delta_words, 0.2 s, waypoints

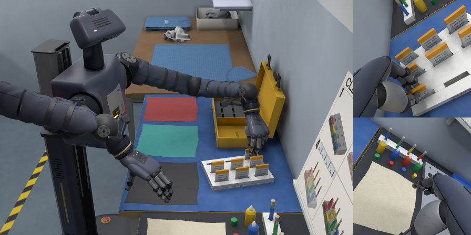R -88 735 924, 0 100 0, 97 0 -25, 96, tips 15 -12 123, 21 106 124, 4 106 125, -13 107 122, -28 104 102. L 276 883 1348, 0 100 0, -24 0 97, 2, tips 15 -38 124, 24 -55 125, 6 -55 125, -9 -40 61, -21 -40 55. Base. Camera 946, -1 48 88, 100 1 0

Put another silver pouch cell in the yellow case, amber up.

L up 2 close 2t501486495i499507497m499507496r500499497l500499498 B500500500
